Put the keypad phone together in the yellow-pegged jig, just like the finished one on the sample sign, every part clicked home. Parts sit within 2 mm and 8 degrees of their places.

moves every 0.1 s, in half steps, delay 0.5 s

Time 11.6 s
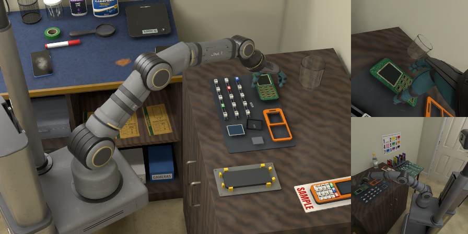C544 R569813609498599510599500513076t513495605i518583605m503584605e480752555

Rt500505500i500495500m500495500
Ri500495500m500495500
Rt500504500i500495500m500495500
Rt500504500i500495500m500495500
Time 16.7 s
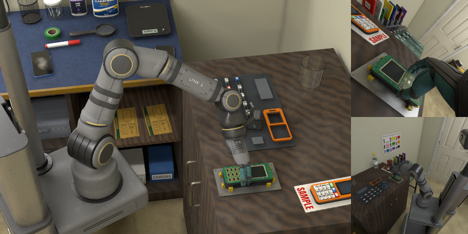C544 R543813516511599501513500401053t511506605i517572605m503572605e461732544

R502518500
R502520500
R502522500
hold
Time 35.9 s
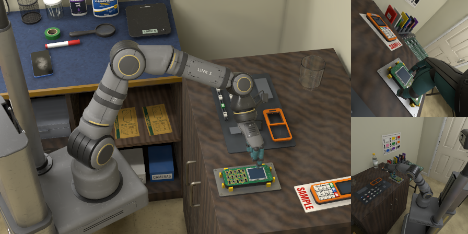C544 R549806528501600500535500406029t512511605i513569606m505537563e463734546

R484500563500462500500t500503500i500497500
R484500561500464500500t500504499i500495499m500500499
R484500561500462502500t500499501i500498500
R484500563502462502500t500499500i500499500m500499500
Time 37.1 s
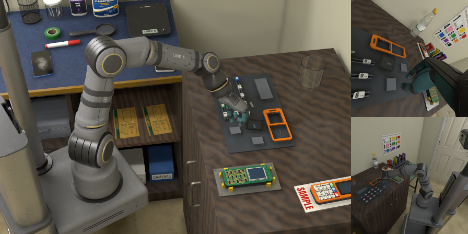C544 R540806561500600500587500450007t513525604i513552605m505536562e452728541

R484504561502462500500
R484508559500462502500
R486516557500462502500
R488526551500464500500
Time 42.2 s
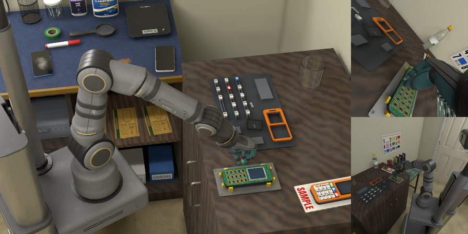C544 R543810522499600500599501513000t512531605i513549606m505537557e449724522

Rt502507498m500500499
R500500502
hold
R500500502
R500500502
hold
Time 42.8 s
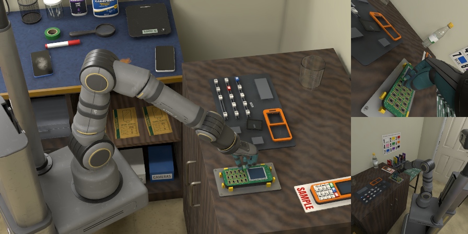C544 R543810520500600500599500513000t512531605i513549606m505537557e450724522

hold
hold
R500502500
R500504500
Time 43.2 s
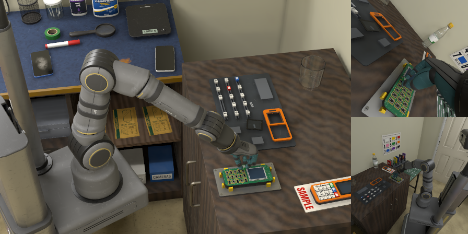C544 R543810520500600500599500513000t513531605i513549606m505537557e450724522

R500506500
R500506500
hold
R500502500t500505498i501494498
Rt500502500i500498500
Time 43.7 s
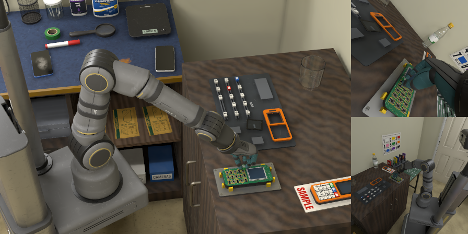C544 R543811521500600500599500513000t513531605i513549606m505537557e450724522

Rt500499500i500501500
Rt500499500i500502500
Rt500498500i500502500
Rt500498500i499503500
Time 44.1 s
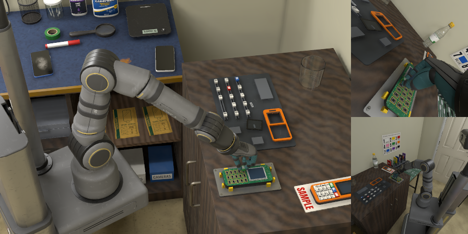C544 R543812521500600500599501513000t513531605i513549606m505537557e451724523

Rt500496500i499504500m500500501
Rt500497499i500502499m500500502
Ri500500499m500501503
Rt500500499m500500502
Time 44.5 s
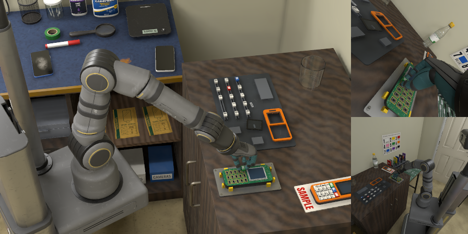C544 R542812521500600500599501513002t513529605i513551606m505537557e451724522

Rm500500502
Rm500500502
R502496500
R502492500
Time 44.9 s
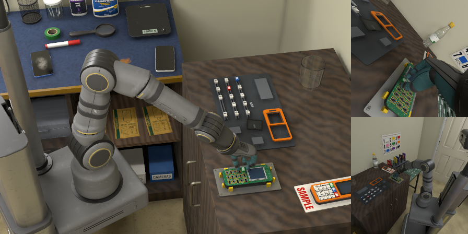C544 R542812521500600500599500513007t513526605i513553605m505537558e451724522

R500490500500498502500m500500501
R492490499499498512500
R484494495498500522500
R484500495498500522500m500499501
R492506497
R500508498498500504500
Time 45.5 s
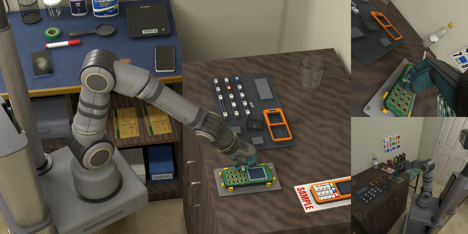C544 R543811521500600500599500513006t513526604i513553605m505537561e450724522

R502508500
hold
R500506500
hold
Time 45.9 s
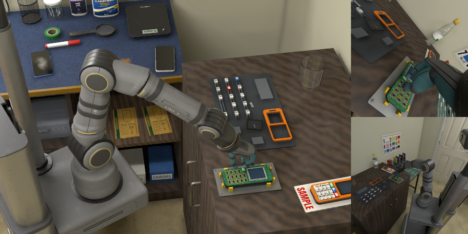C544 R540810520490599499598510514006t513526604i513553605m506537562e451724523

hold
R501490510t500499500i500502500
R502478524502500500500i500503501
R504472556
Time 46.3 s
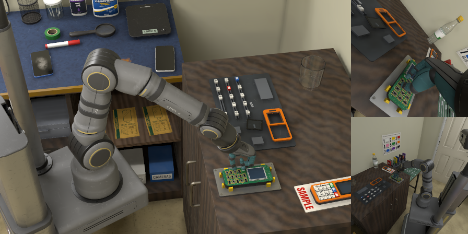C544 R540811520488599498598512514005t513526604i513552605m506536562e452725523

R506478586504500498500i500501500
R508488610506500498500
R508496620508500497500
R508500622508500497500i500499500
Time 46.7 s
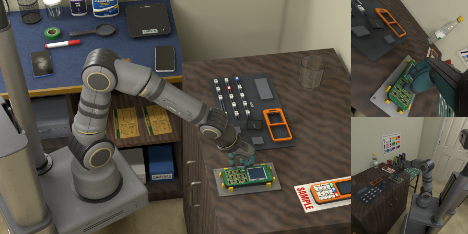C544 R540810521488599498598512514006t513526604i513553605m506536562e451725523

R509500624508500495500
R508500622508500495500
R507500622506500496500e512512551
R507500622506500498500
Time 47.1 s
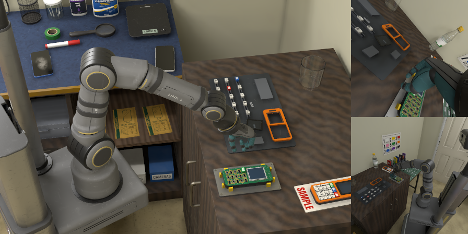C544 R541807536489599501598510514007t513525604i513554605m506536562e449724524

R507500622506500496500
R508500622508500495500
R508500622508500495500
R508500622508500497500
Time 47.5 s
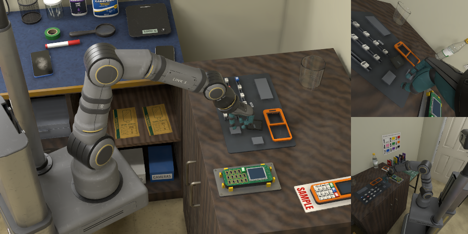C544 R542807559491599505599508514007t513525604i513553605m506536562e452725530

R508500620508500497500
R506500620508500495500
R508502620508500495500
R508510614508500495500
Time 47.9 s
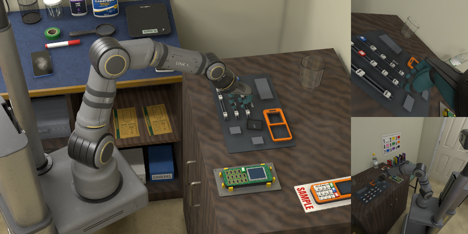C544 R544807584494599509599505514007t513525604i513553605m506536562e455730543

R507520602
R505532570506500498500
R503536538
R503528510504500498500
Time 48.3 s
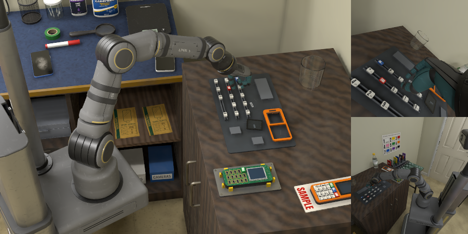C544 R545807603495599513599503514007t513525604i513553605m506536562e457734552

hold
R500502498
hold
hold
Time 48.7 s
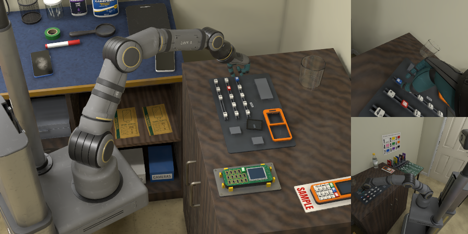C544 R546811620497599516599501514007t513525604i513553605m506536562e460743562

hold
hold
R502498498
hold
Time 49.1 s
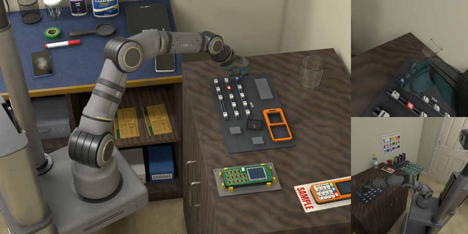C544 R546814621497599517599500514007t513525604i513553605m506536562e460745563

hold
R500506498500502500500
R500514500
R500518500
R502514502
R502508500
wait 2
Rt500502500i500497500
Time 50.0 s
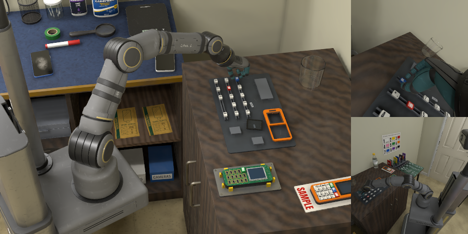C544 R546815621498599517599500513007t513525604i513553605m506536562e460745564

Rt500504500i500495500
hold
Rt500504500i501495500
Rt500504500i500497500
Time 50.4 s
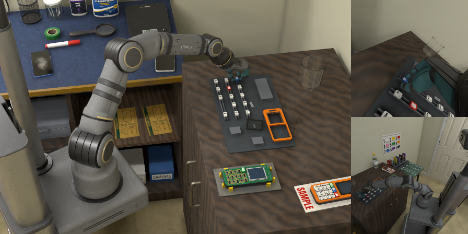C544 R546816621498599517599500513007t513525604i513553605m506536562e460746564

Rt500502500i500497499
R500498500t500503499i500495498m500500498
R500484498i501495498m500500497
R499470492t500506498i501493498
R499456464m500500497
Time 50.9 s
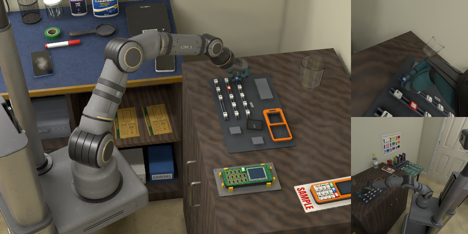C544 R546816621498599517599500513001t513529604i513549606m506536562e460746564

R499456432m500500497
R499466398t501506499
R498480382
R497492372
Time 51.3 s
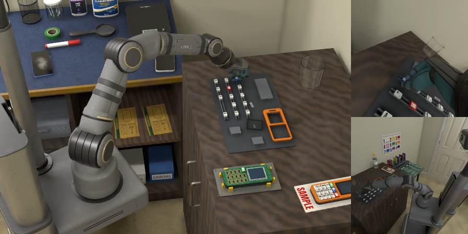C544 R546815621498599517599500513001t513529605i513548605m506537560e460745564

R499498370
R499500370
R497500370
R497500370
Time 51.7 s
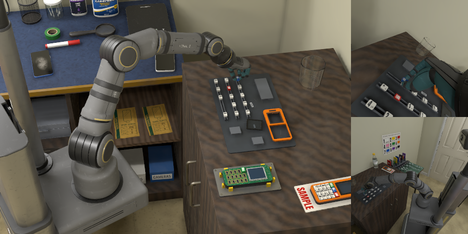C544 R546809611498598517599500513001t512529604i513548605m506537558e458738557

R497500370
R499500370
R499498370
R499500370
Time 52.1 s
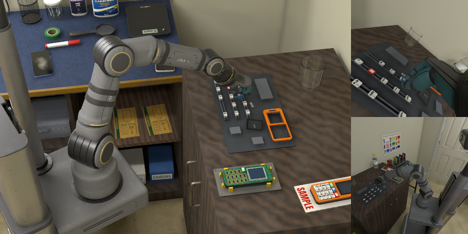C544 R545808585498598517599499513001t513529605i513548606m506537557e455729540

R497500370
R497500370
R497500372
R499502376
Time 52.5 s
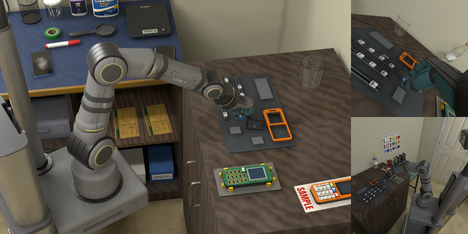C544 R544808561498598517599500513001t513529605i513548606m506537557e452725528

R500506384
R500512410
R500516438
R500512468
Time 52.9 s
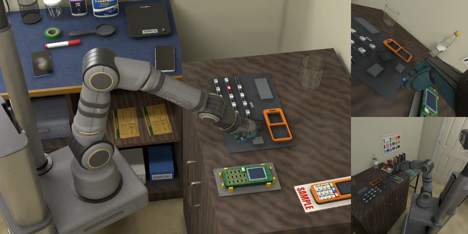C544 R544807541498598517599500513001t513529605i513548606m506537557e451725523

hold
hold
hold
hold
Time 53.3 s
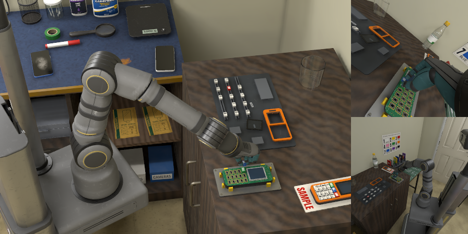C544 R543809519498598517599500513001t513529605i513548606m506537557e453725520

hold
R502500502
Rt502506498i501495499m500500499
R500502502
hold
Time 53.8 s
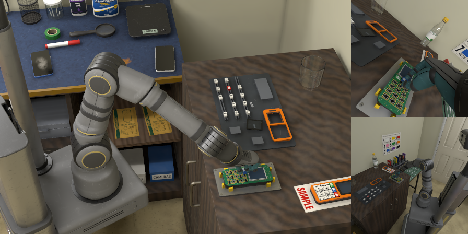C544 R543810516498599517599500513001t513529605i513548606m506537557e454725520

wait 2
R502502500500498500500
R504506498500496500500
R504508498500494500500
R502508498
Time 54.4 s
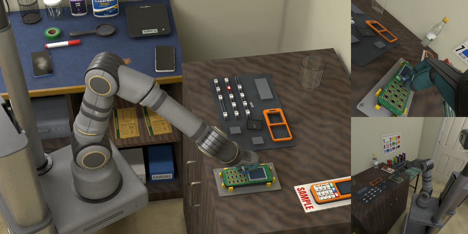C544 R543810516498599517599500513000t514530604i514548606m506537556e454725520

R502504500500496500500
R500502500t500504499i501495499
Rt500501500i500498500
Rt500499500i500501500
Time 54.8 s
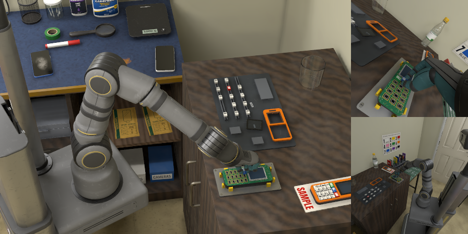C544 R543811516498599517599500514000t514530604i514548606m506537556e454725520

Rt500499500
Rt500498500i500502500
Rt500498500i499503500
Rt500497500i499503500
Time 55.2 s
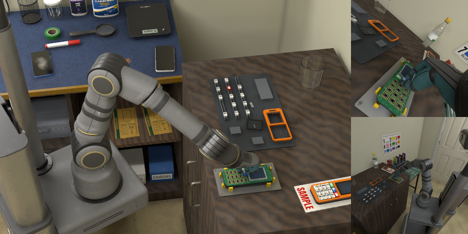C544 R544812516497599517599500517000t514530604i514549606m506537556e456726521

Rt500498500i500503499m500500502
Rt499500500m500500504
Ri500501499m500500504
Rm500500504
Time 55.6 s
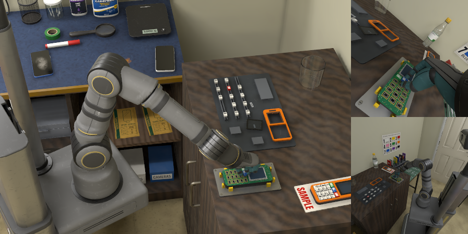C544 R544812516497599517599500517003t514528605i514550606m506537556e456726520

R502498500i500499500
R502496500i500499500
R502492500
R498490500500500502500
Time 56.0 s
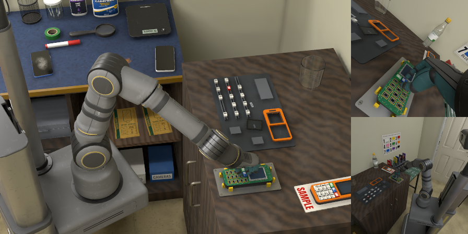C544 R544812516497599517599500517006t513526605i513553606m506536558e456726520

R490490499499500514500
R480494497498502524500
R484500497496502522500
R492506499
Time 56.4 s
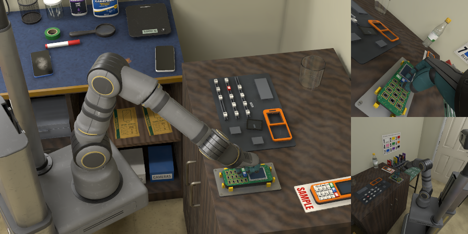C544 R544811516497599517599500517005t513526605i513553605m506536562e456726520

R498508500
R500510500
hold
hold
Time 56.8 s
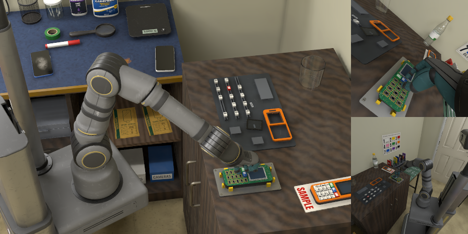C544 R541810515488598516598509516005t513526605i513552605m506536562e455726521

hold
R501490510t500499500i499502501
R500476526
R500472562500500498500i499502500
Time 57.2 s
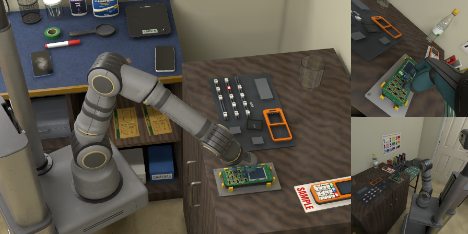C544 R540811515486598515598512516005t513526605i513552605m506536562e456726521

R498478592
R498488616502502496500
R497494625502502496500
R497498629502502494500
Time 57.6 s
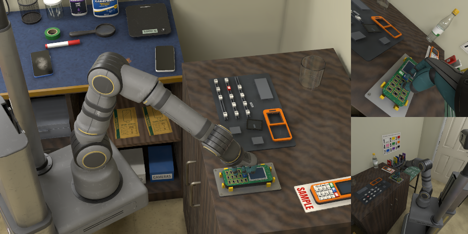C544 R540811515486598515598512516005t513526605i513552605m506536562e456726521

R497500629
R497500629502500496500
R499500628502500496500
R499500628502500494500
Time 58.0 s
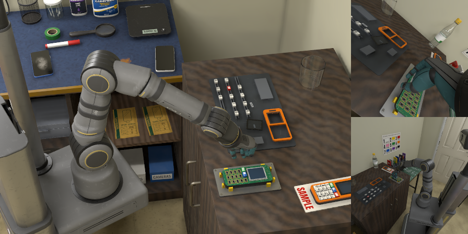C544 R540807530487598515598511516007t513525605i513554605m506537562e451725522

R499500628
R497500629502502496500
R497500629502502496500e512516563
R497500627502502494500
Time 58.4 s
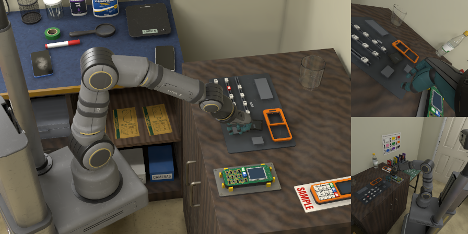C544 R539807553490598516599508515007t513525605i513554605m506537562e450725525

R497502627502500494500
R498508620502500494500
R498518610
R499530576
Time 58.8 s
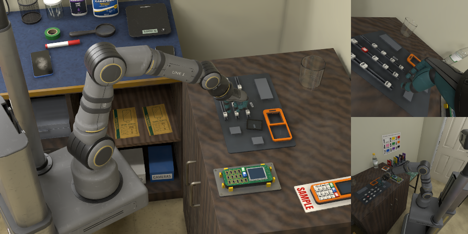C544 R539807576493598516599505515007t513525605i513554605m506537562e453726532

R499536542502500498500
R501528512
hold
hold
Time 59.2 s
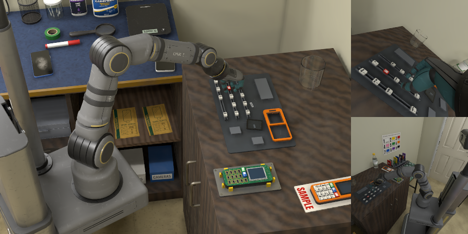C544 R538807600496599516599502514007t513525605i513554605m506537562e455730545

hold
hold
hold
hold
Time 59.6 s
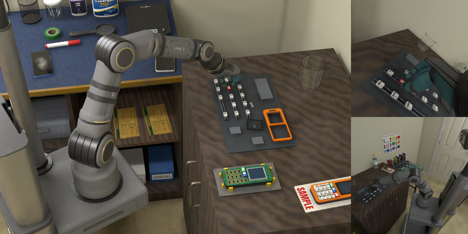C544 R538813610497599517599501514007t513525605i513554605m506537562e456735553

hold
R502498498
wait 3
R500508500500502500500
R500516500
R502518502
R502514500
R502508500
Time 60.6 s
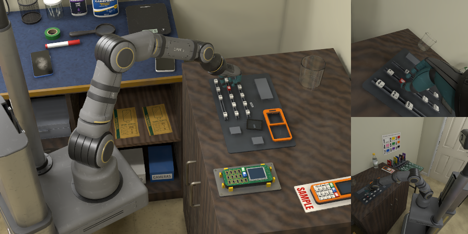C544 R538813610497598517599500514007t513525605i513554605m506537562e456735553

hold
hold
Rt500504500i500497500
Rt500506500i501495500
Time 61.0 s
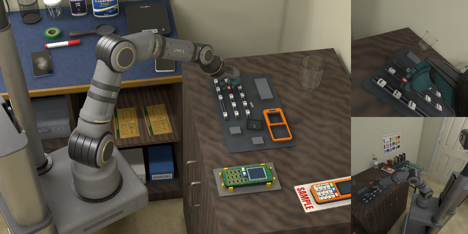C544 R538816610497599517599500513007t513525605i513554605m506537562e457736554

Rt500506500i501495500
Rt500506500i501494500
Rt500502499i500498499
Rt501505498i501495498m500500499
R502498500m500500497
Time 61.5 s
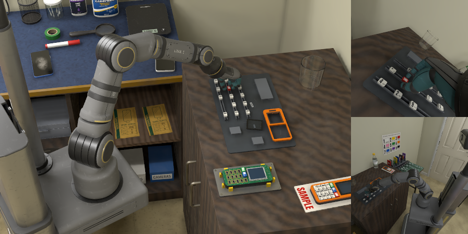C544 R538816610497598517599500513006t513526605i513554605m506537562e457736555

R502486500t501507498i501494498
R502472494m500500497
R502460470
R504458440m500500498
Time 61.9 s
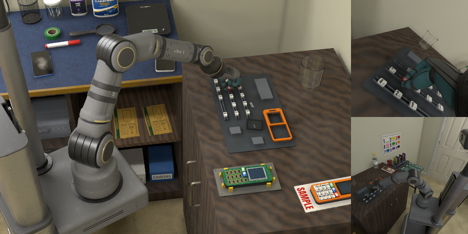C544 R538816610497598517599500513001t513530605i513550606m506537562e457736555

R506466407
R506480389
R508492379
R507498377
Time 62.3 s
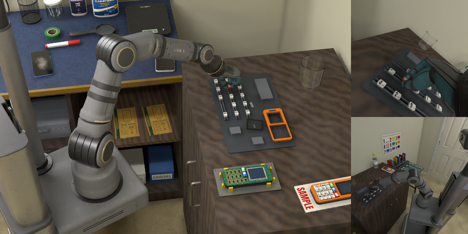C544 R538813610498598517599500513000t513531605i514550605m506537559e456735553

R507500377
R507500377
R507498377
R507500377
